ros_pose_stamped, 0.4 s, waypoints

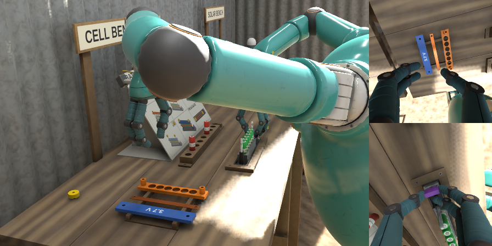R 397 -172 894, -2 3 -100, -100 3 2, 17, tips 0 -17 145, 12 22 147, -12 12 145. L 384 336 1042, 0 0 -100, -1 -100 0, 39, tips 0 29 146, 12 -27 146, -12 -27 146. Base. Camera -141 905 1322, 58 -76 -31, -80 -59 -4
right_pose: {position: {x: 0.3974, y: -0.1717, z: 0.8935}, orientation: {x: -0.696, y: 0.718, z: 0.017, w: 0.001}}
right_gripper: {position: 0.0171}
right_thumb: {thumb_x: 0.0000, thumb_y: -0.0173, thumb_z: 0.1448}
right_index: {index_x: 0.0115, index_y: 0.0222, index_z: 0.1469}
right_middle: {middle_x: -0.0115, middle_y: 0.0115, middle_z: 0.1446}
left_pose: {position: {x: 0.3836, y: 0.3361, z: 1.0418}, orientation: {x: 1.000, y: -0.003, z: 0.002, w: 0.002}}
left_gripper: {position: 0.0395}
left_thumb: {thumb_x: 0.0000, thumb_y: 0.0291, thumb_z: 0.1455}
left_index: {index_x: 0.0115, index_y: -0.0275, index_z: 0.1464}
left_middle: {middle_x: -0.0115, middle_y: -0.0275, middle_z: 0.1464}
base: {forward: 0.0000, left: 0.0000, turn_left: 0.000}

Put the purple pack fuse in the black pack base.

right_pose: {position: {x: 0.3977, y: -0.1719, z: 0.8922}, orientation: {x: -0.696, y: 0.718, z: 0.017, w: 0.002}}
right_gripper: {position: 0.0236}
right_thumb: {thumb_x: 0.0000, thumb_y: -0.0213, thumb_z: 0.1450}
right_index: {index_x: 0.0115, index_y: 0.0259, index_z: 0.1473}
right_middle: {middle_x: -0.0115, middle_y: 0.0156, middle_z: 0.1446}
left_pose: {position: {x: 0.3839, y: 0.3360, z: 1.0419}, orientation: {x: 1.000, y: -0.003, z: 0.002, w: 0.002}}
left_gripper: {position: 0.0393}
left_thumb: {thumb_x: 0.0000, thumb_y: 0.0287, thumb_z: 0.1451}
left_index: {index_x: 0.0115, index_y: -0.0278, index_z: 0.1465}
left_middle: {middle_x: -0.0115, middle_y: -0.0278, middle_z: 0.1465}
base: {forward: -0.0001, left: -0.0001, turn_left: 0.000}
